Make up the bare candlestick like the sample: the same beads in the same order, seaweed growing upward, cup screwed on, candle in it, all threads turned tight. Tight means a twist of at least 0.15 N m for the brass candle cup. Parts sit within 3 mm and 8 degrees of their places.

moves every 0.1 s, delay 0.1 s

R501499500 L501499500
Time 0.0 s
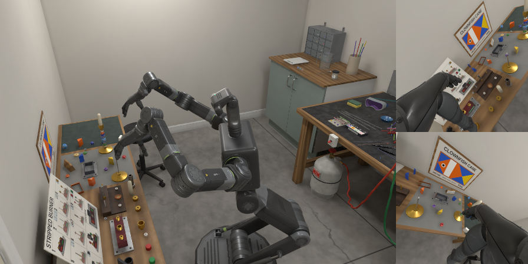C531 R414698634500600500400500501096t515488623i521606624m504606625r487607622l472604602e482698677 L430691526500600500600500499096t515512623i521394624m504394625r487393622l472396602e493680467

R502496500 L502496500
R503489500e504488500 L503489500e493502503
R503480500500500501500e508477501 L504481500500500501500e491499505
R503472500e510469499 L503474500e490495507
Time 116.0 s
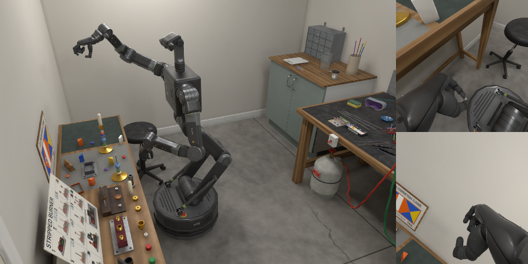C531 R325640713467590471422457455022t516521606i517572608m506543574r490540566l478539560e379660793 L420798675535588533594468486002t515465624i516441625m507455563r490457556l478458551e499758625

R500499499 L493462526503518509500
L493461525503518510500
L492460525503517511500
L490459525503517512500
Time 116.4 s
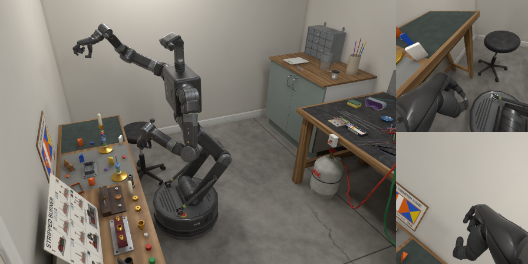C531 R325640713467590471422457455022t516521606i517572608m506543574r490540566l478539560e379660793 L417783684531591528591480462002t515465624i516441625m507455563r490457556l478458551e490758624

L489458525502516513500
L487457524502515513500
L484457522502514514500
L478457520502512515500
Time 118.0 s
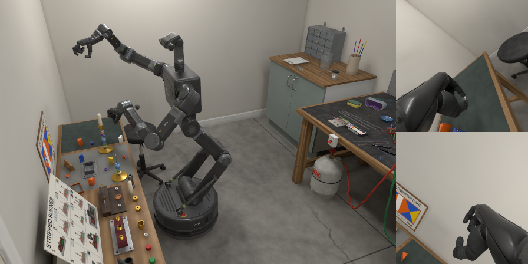C531 R325640713467590471422457455022t516521606i517572608m506543574r490540566l478539560e379660793 L359745700462592502553524419002t515465624i516441625m507455563r490457556l478458551e437737627

L464503503486505514500
L465503504485505514500
L466503504485505513500
L468504505484505513500
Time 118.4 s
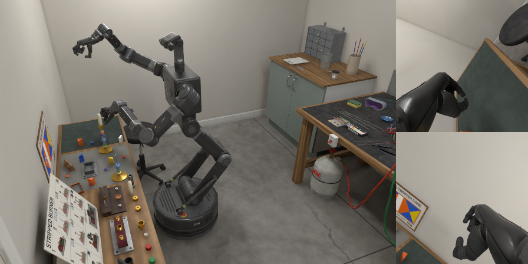C531 R325640713467590471422457455022t516521606i517572608m506543574r490540566l478539560e379660793 L345746701447584490544517412002t515465624i516441625m507455563r490457556l478458551e431733630

L470505505484505512500
L474508505485505511500
L478512504487504509500
L486517503491503506500
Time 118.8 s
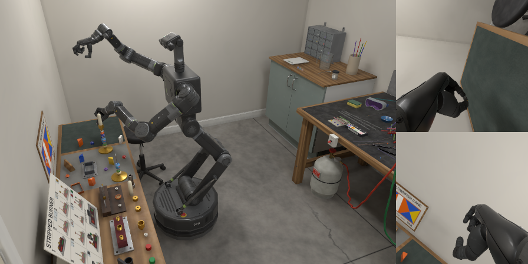C531 R325640713467590471422457455022t516521606i517572608m506543574r490540566l478539560e379660793 L333748703434572477536504407002t515465624i516441625m507455563r490457556l478458551e425729636

L493521502495502504500
L498523500
L501524500
L501521499
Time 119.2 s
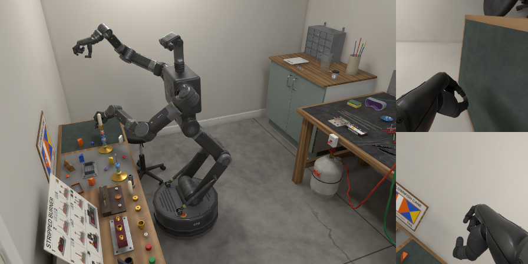C531 R325640713467590471422457455022t516521606i517572608m506543574r490540566l478539560e379660793 L329756703431567474534499406002t515465624i516441625m507455563r490457556l478458551e425730639

L502517500
L501509499
hold
hold
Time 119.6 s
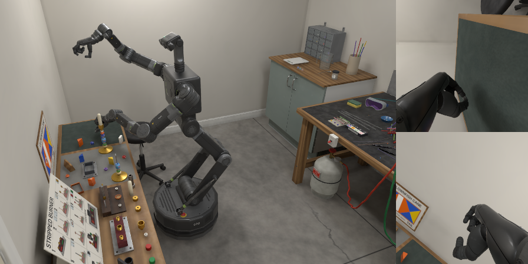C531 R325640713467590471422457455022t516521606i517572608m506543574r490540566l478539560e379660793 L329762703430567474534500406002t515465624i516441625m507455563r490457556l478458551e427733640

hold
hold
hold
L502498499
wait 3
L502506500499500502500
L503512500499500504500
L503515501499500504500
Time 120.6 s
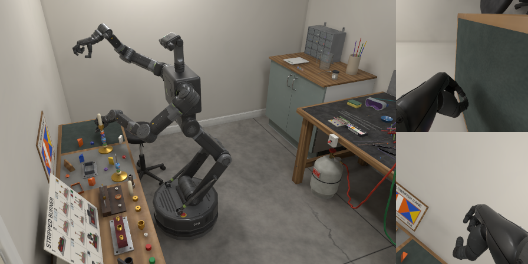C531 R325640713467590471422457455022t516521606i517572608m506543574r490540566l478539560e379660793 L329764703430566474534499406002t515465624i516441625m507455563r490457556l478458551e427733640

L502511500499500503500
L502508500
L502506499t500494498i502509497
hold
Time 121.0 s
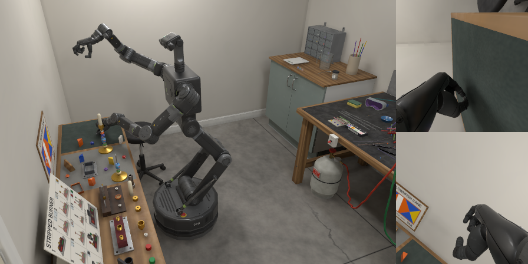C531 R325640713467590471422457455022t516521606i517572608m506543574r490540566l478539560e379660793 L330768703427563473534500406002t515465624i516441625m507455563r490457556l478458551e429736641

hold
hold
L501499500500499500500t501496499i500504499
Lt501500500i500499500
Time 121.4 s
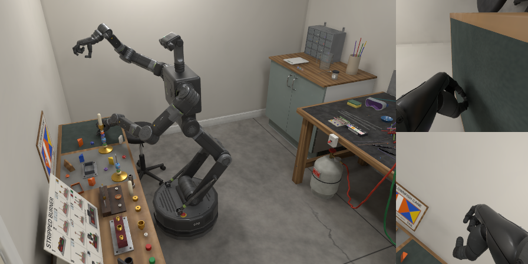C531 R325640713467590471422457455022t516521606i517572608m506543574r490540566l478539560e379660793 L330769703427563473534500406002t514466624i517442625m507455563r490457556l478458551e430737641

L501499500t500501500i500499500
Lt500501500i500498500
Lt500502500i500498500
L501498499t500503500i499497500
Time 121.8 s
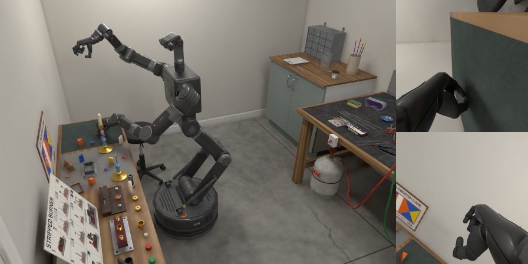C531 R325640713467590471422457455022t516521606i517572608m506543574r490540566l478539560e379660793 L330769703428563473535500406005t514467624i516439625m507455563r490457556l478458551e430737642

L501492499t500507500i499493500m500501504r500500503l500501503
L501485499501500499500t501507500r500501504
L500481499502499495500m500501508r500503504l501502506
L499481499504498490500i500498500r500502505l501501503
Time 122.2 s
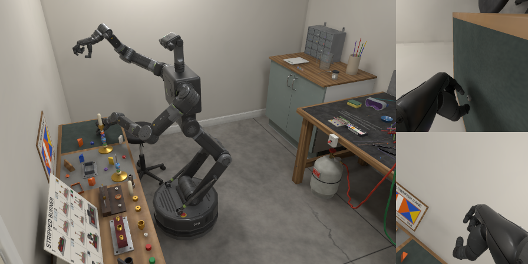C531 R325640713467590471422457455022t516521606i517572608m506543574r490540566l478539560e379660793 L330766703428564473535500406015t515474624i515433625m507456566r490458559l478459553e429736641

L499483499506497485500m500499504r500501505
L499485499508497483500m500500502l500500502
L498486499508497482500m500500502r500500502e482474503
L498488499507497484500r500500502e482472502
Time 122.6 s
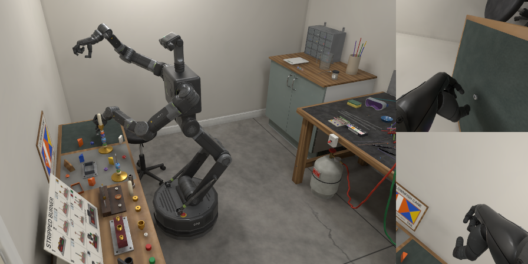C531 R325640713467590471422457455022t516521606i517572608m506543574r490540566l478539560e379660793 L330761703444579477538500408016t515475624i516431625m507456572r490460565l478460557e424729641

L499491499504498489500m499500502l500500502e487479501
L501496499502499495500e495491501
Lm500500501
hold
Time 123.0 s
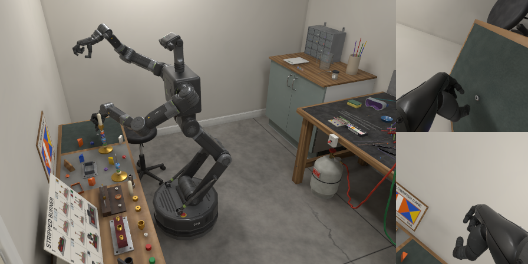C531 R325640713467590471422457455022t516521606i517572608m506543574r490540566l478539560e379660793 L329759703455587480541500409016t515475624i516431625m506457574r490460566l478461559e419722642

L502499499i499500500
L502499499
L504499498 B501498500
L506499497 B503496500
L508499497 B505495500
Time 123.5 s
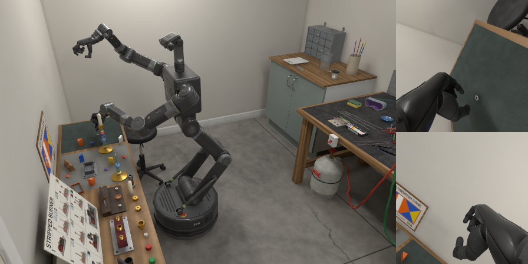C531 R325640713467590471422457455022t516521606i517572608m506543574r490540566l478539560e378660793 L330758703455587480541500409016t515475624i515431625m507457574r490460566l478460559e419722641

L509499496 B507494500
R501499499 L511499494 B508492500
L513499492 B509490500
L515499493 B509489500
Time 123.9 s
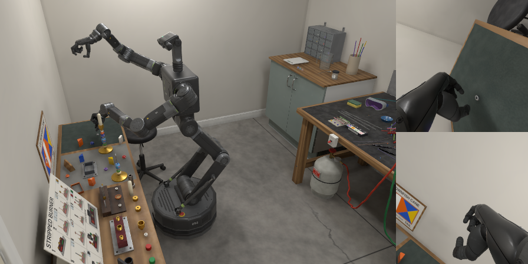C531 R321640715467590471422457455022t516521606i517572608m506543574r490540566l478539560e375660795 L329759703455587480541500409016t515475624i515431625m507457574r490460566l478460559e417723640

L516499493 B510489499
L517499493 B510489499
L516499492 B511488500
R502499498501500500500 L516498491 B511488500
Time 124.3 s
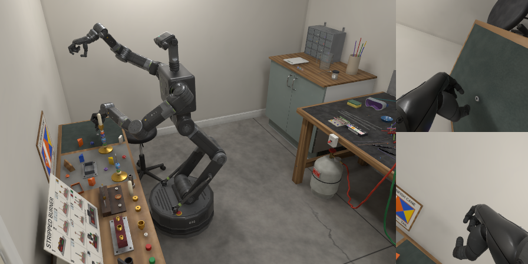C531 R316640719467590471422457455022t516521606i517572608m506543574r490540566l478539560e370660798 L329759704455587480541500409016t515475624i515431625m507457574r490460566l478460559e415726638

L515499492 B510489500
L514499492 B509490500
R503498499500500500500 L514498493 B508491500
R503498499 L512498494 B507492500
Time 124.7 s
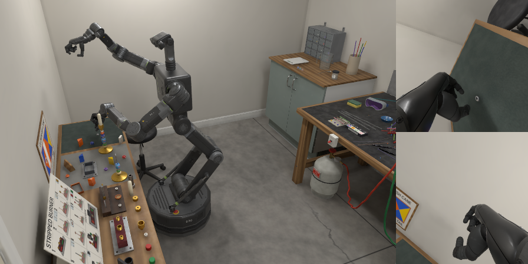C531 R309640722468590471422457455022t516521606i517572608m506543574r490540566l478539560e363660801 L329759704455587480541500409016t515475624i515431625m507457574r490460566l478460559e412728636

L510499495 B506493500
R502498499 L508499496 B505495500
L505499498 B503497500
hold
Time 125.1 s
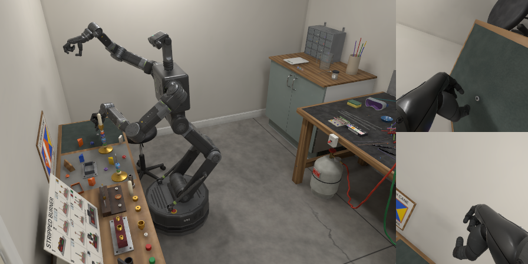C531 R306640724468590471421458455022t516521606i517572608m506543574r490540566l478539560e360660803 L329758704455587480541500409016t515475624i515431625m507457574r490460566l478460559e411728635

hold
hold
hold
hold
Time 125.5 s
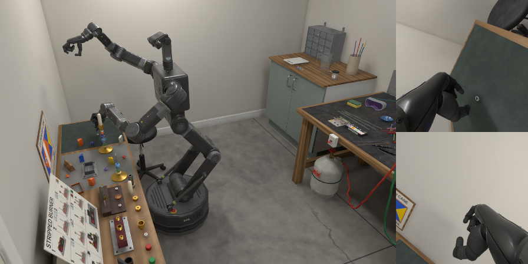C531 R306639723468590471422458455022t516521606i517572608m506543574r490540566l478539560e360660803 L329758704455587480541500409016t515475624i515431625m507457574r490460566l478460559e411729635

hold
Lt500503501i500496501
Lt500514502i500484502
R503498499 Lt500526501i500472500
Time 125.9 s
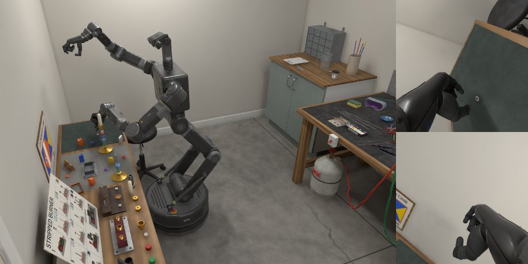C531 R306640724468590471421458455022t516521606i517572608m506543574r490540566l478539560e360660803 L329758704455587480541500409018t515476624i515430626m507457574r490460566l478460559e411729635

Lt500531498i500470497
Lt500523497
hold
hold
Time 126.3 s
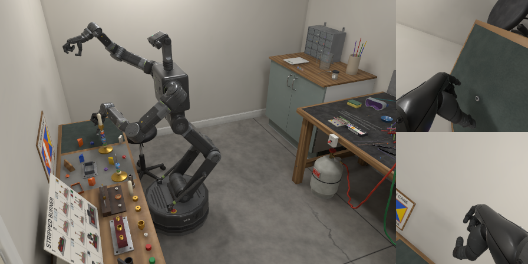C531 R306640724468590471421458455022t516521606i517572608m506543574r490540566l478539560e360660803 L329758704455587480541500409066t515508624i515397624m506457574r490460566l478460559e411729635

hold
L501499500502494497500t500499501i500501501
L501499500505488493500t500493501i500507501
L501499501507484491500t500488501i500511501
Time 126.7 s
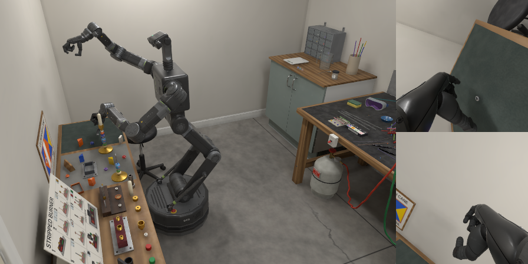C531 R306640724468590471421458455022t516521606i517572608m506543574r490540566l478539560e360660803 L329758704456588479543500410071t515512623i515395624m506457574r490460566l478460559e411729635

L501499500507484491500t500486501i500511500
L501499501507484491500i500507498
L500500500507484491500i500509490
L501501501508484492500t500500497i501512483
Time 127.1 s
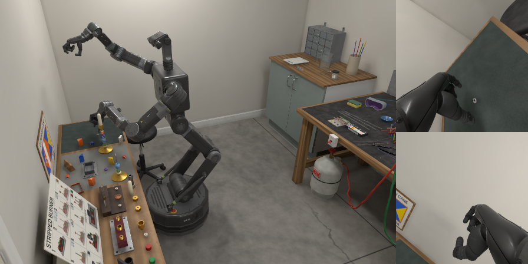C531 R306640724468590471421458455022t516521606i517572608m506543574r490540566l478539560e360660803 L330759704472594480561501421048t515496626i515410625m506457574r490460566l478460559e410730640

L501501500509484493500t500495493i501510485
L501501500509484493500t501489485i501509492
L501501500509484493500t501490484i501510498
L502501500510484494500t501490489i501506500
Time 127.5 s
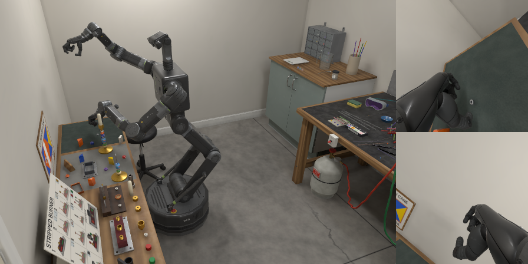C531 R306640724468590471421458455022t516521606i517572608m506543574r490540566l478539560e360660803 L330760705487598487577502436034t516489618i516424608m506457574r490460566l478460559e410732643

L502502499510484495500t501491495i501505499
L502502498510484496500t500493499i500501499
L502502498511484496500t500500499i501504499m500500499r500500499l501500499
L502502498511484497500i500501501m499500500r500499500l501500500
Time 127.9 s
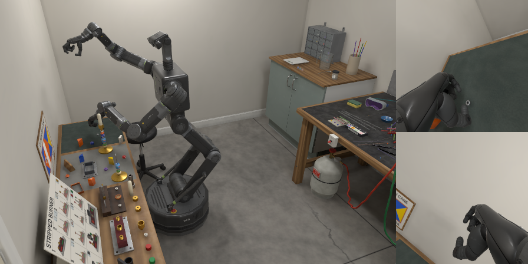C531 R306640724468590471421458455022t516521606i517572608m506543574r490540566l478539560e360660803 L331761705496600498589503455019t517478607i517431607m506457574r490460566l478460559e411735646

L502502498511484497500t501498500i500500501
L502502497511484498500t500497500m500500501
L501503496511484498500t501496500
L501503495511484499500t500499500i500502499m501500500
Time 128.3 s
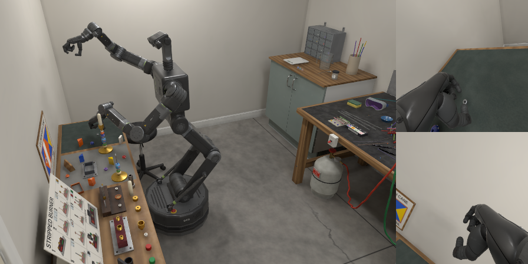C531 R306640724468590471421458455022t516521606i517572608m506543574r490540566l478539560e360660803 L331762705499599515598504478017t517476606i517432608m506457574r490459566l479460559e416741648

L501503494512484500500t500497499i501504498m500500497r500500497l500500498
L502503493512484500500t500499500i500499500m500499500r500501500l500501500
L502503492511484501500i500498500m500500501
L501503492511484501500i499498501e514512502
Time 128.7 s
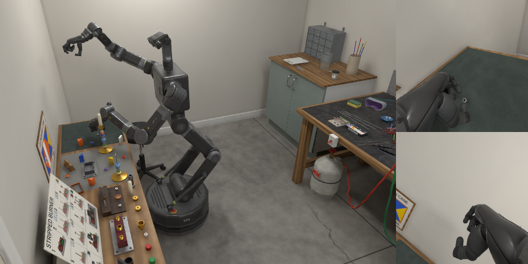C531 R306640724468590471421458455022t516521606i517572608m506543574r490540566l478539560e360660803 L331764704496596528600505498014t517474606i518434607m506457573r490460565l479461558e420745649

L501503493510486502500e512508497
L501502495507491501500e507504496
L501500498503496501500
L501499499
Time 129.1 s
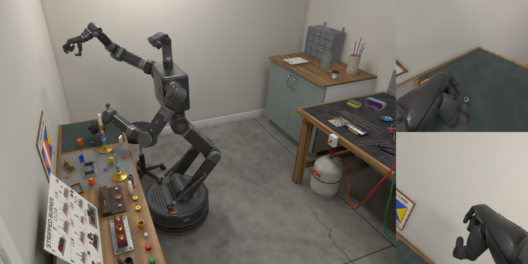C531 R306639724468590471421458455022t516521606i517572608m506543574r490540566l478539560e360660803 L331765702489591539598505517015t517474606i517432608m506457574r490460566l479461559e425748648

hold
hold
L498505502t500499500i500501500
L496512505t500497499i501503499m500500498r500499498l500499499
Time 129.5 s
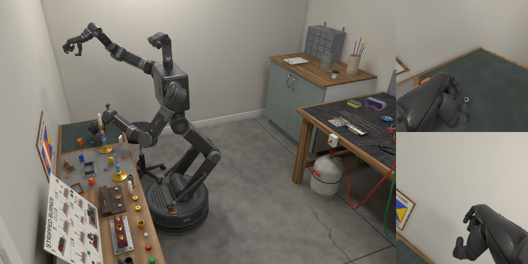C531 R306640724468590471421458455022t516521606i517572608m506543574r490540566l478539560e360660803 L331765701488591539598505518015t517474606i517432608m506457574r490460566l479461559e425749648

L495516506t500499500i500501500m499500500r500499500l500499500
L497515504t500497499i500503499m500500499r500500499
L499513502t500499500i500500501m500500501r500500501l500500501
L500511500i500502500
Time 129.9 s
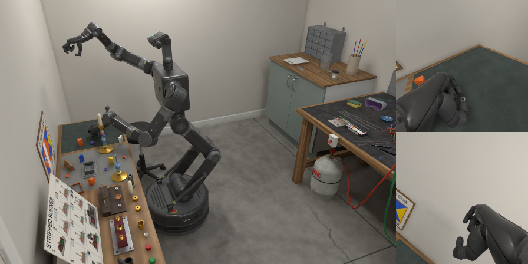C531 R306640724468590471421458455022t516521606i517572608m506543574r490540566l478539560e360660803 L329771703488591539598505518011t517472606i517435607m506457573r490460565l479460559e425749651

L501507499t500501501i500499500
hold
Li500499500
hold
R501499499
Lt500496501i501505500
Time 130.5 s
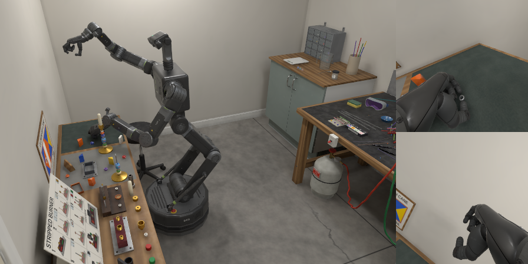C531 R306640724468590471421458455022t516521606i517572608m506543574r490540566l478539560e360660803 L328773703488591539598506518011t518471606i518434608m506457574r490460566l479461560e426750651

hold
Li500505500
Lt499498500i500505500
Lt499498500i500505500
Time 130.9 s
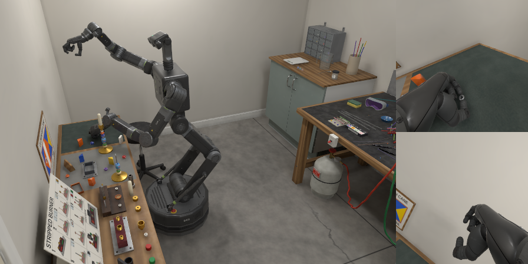C531 R306640723468590471422458455022t516521606i517572608m506543574r490540566l478539560e360660803 L329773704488591539598506518005t518468606i518439608m506457574r490460566l479461560e426750651

Li500503500
Lt499500500i500501499m500500499
Lt500499499i501503498m500500497r500500497l500500497
L502496499t500498499l501500497
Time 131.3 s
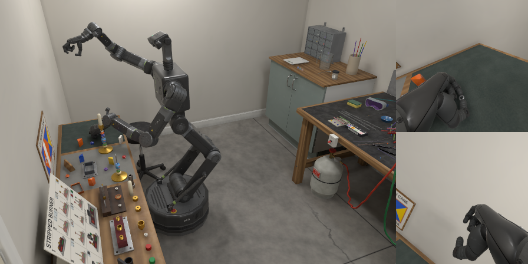C531 R306640724468590471421458455022t516521606i517572608m506543574r490540566l478539560e360660803 L328773704488591539598506518003t518467606i518441608m506457574r490460566l479461560e426750651

L502487499t500497499i501504498m500500497r500500497
L504474500i500504499m500500497r500500497l501499498
L508465500t500499499i500503499m500500497l500500498
L513456500m500500497r499499498l500500498e490488487
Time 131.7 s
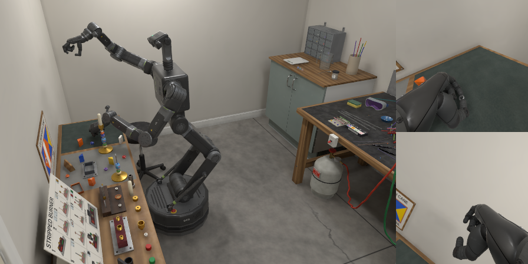C531 R306640723468590471421458455022t516521606i517572608m506543574r490540566l478539560e360660803 L329767704488591539598505518002t518467606i518442608m506457569r491460562l479460556e425749651

L518450500l500500499e486483480
L520445499e483477476
L521445497e482475477
L520444494t500498499e481469475
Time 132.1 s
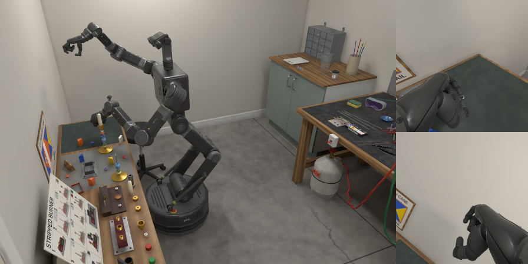C531 R306639723468590471421458455022t516521606i517572608m506543574r490540566l478539560e360660803 L336748703487591539598506518003t518467606i518442608m506457567r490459560l479460555e421744644

L520444492m500499500r500499499e480465474
L519444487t500497499i501504498m500499499r500499498l500499499e481459470
L519445483m500499498l500499498e485462474
L519446478r500499498e489467479
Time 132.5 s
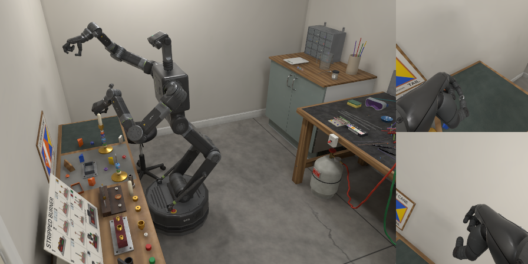C531 R306640723468590471421458455022t516521606i517572608m506543574r490540566l478539560e360660803 L343725699487591539598506518003t518467606i519442608m506456566r490458559l478459553e412728631

L519449474e494473482
L518453469m500500499
L518456463
L518462457
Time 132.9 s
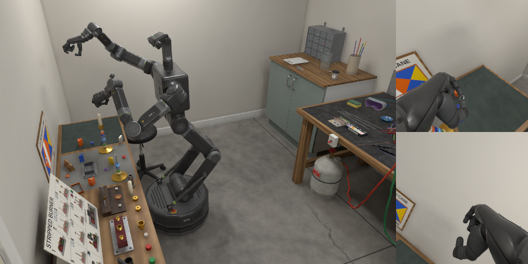C531 R306639723468590471422458455022t516521606i517572608m506543574r490540566l478539560e360660803 L349708689487591539598506518003t518466606i519442608m506455565r490458558l478459553e411720626

L518469453e517479467
L518476449e526479461
L519483446e533485462
L519490445t501499499i500502499m500500501r500500501
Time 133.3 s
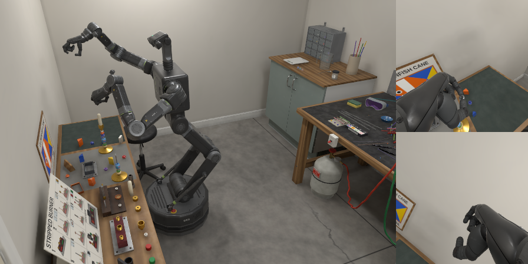C531 R306640723468590471421458455022t516521606i517572608m506543574r490540566l478539560e360660803 L356697671488591539598506518003t518466606i519442608m506455564r490458558l478459553e417712614

L519496445m500500502r500501501l501500501
L519502445m500501503r500501502
L519506445t500499499l500501502
L519510446
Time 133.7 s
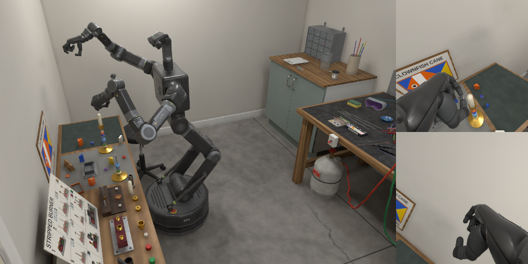C531 R306639723468590471422458455022t516521606i517572608m506543574r490540566l478539560e360660803 L363697646488591539598506518003t519467606i518442608m506456567r490459560l479459554e437712600

L520514447
L521517448
L521519449i501503498
L521521451t500497499i501504498
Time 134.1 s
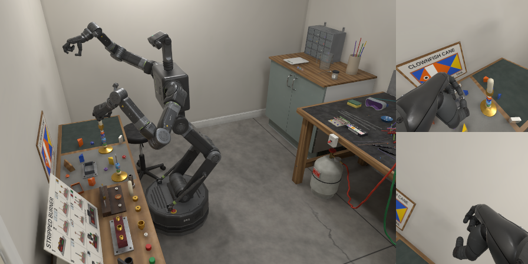C531 R306639723468590471422458455022t516521606i517572608m506543574r490540566l478539560e360660803 L370702628488591539598506518002t519466606i518442608m506457567r490459560l478460555e451714595

L522524452i501505498m500499499r500500499l501499499
L522525454m500499498r500499498e540506500
L523526455499500499500t500496498l500499498
L523528456m500500498
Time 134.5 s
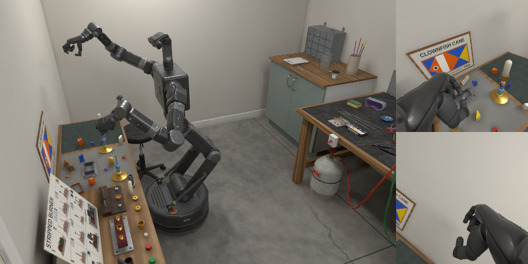C531 R306639723468590471422458455022t516521606i517572608m506543574r490540566l478539560e360660803 L378712609488591540598506518003t519467607i519442608m506456566r490458559l479459554e469716593

L524529456r500500499
L523529458
L523529460
L520525466
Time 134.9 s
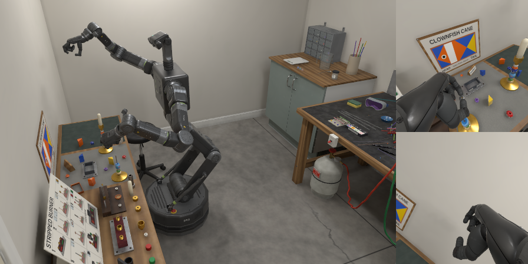C531 R306639723468590471422458455022t516521606i517572608m506543574r490540566l478539560e360660803 L387723592488591539598505518003t519467606i519442608m506456565r490458558l478459553e480718595

L515519474
L509511485
Lt500498499i500503499m500500501r500500501
Lm500500502l501501501
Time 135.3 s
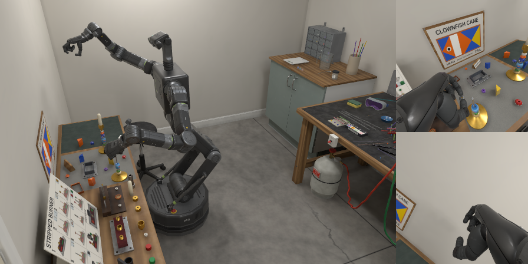C531 R307639723468590471422458455022t516521606i517572608m506543574r490540566l478539560e360660803 L392731582488591539598505517003t519467606i519442608m506456565r490458558l478459553e484721597

Lm500500503r500501502l501501502
hold
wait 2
L500499502
L499499503
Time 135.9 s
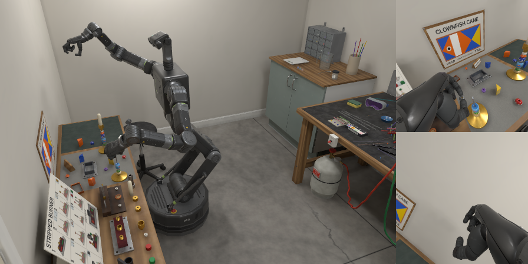C531 R306639723468590471422458455022t516521606i517572608m506543574r490540566l478539560e360660803 L392731582488591539598505518003t519467607i518442609m506456567r490459560l479460554e485721597

hold
hold
hold
L499499509
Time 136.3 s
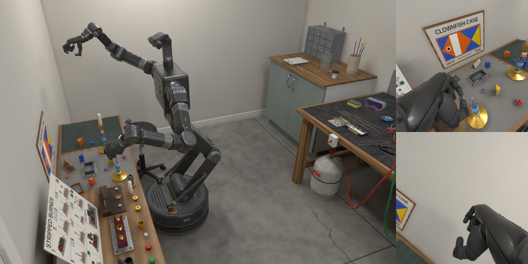C531 R306639723468590471422458455022t516521606i517572608m506543574r490540566l478539560e360660803 L392731583488591539598505518003t519467607i518442609m506456567r490459560l479460554e484721597

L498500517
L497501519
L498502514
L499504507
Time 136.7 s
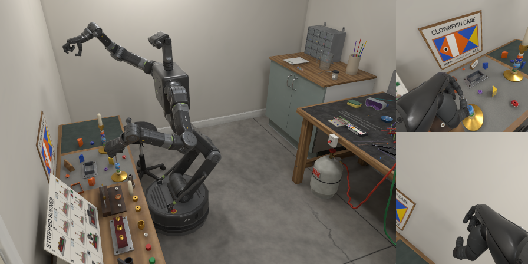C531 R306639723468590471422458455022t516521606i517572608m506543574r490540566l478539560e360660803 L391731588489591539598505518003t519467607i518442609m506456567r490459560l479460554e485722598

L500506503
L500507501
L500509501
L500517501
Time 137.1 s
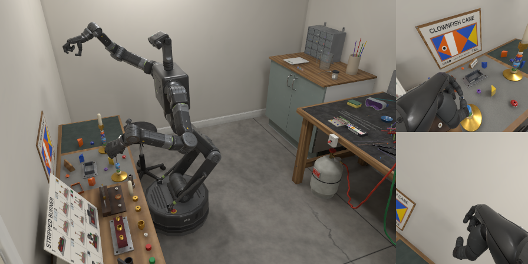C531 R306639723468590471422458455022t516521606i517572608m506543574r490540566l478539560e360660803 L391734589488591539598505518003t519467607i518442609m506456567r490459560l479460554e486724599

L500525501
L500529501
L500527501
L501522501
